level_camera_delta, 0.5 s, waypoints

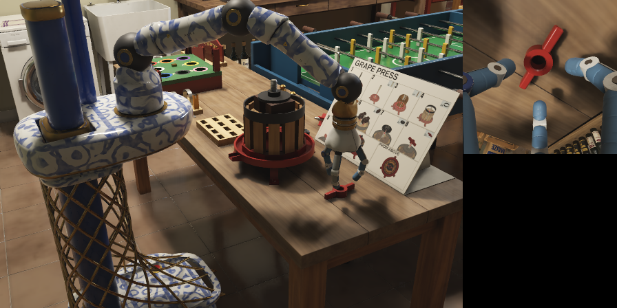R 268 647 1137, 1 100 1, 54 0 -84, 62, tips 0 -39 146, 34 20 147, -34 19 147. Base. Camera 707, -2 45 89, 100 4 0

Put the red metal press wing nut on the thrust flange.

R501544505500501500501t500500500i500500500m500500500
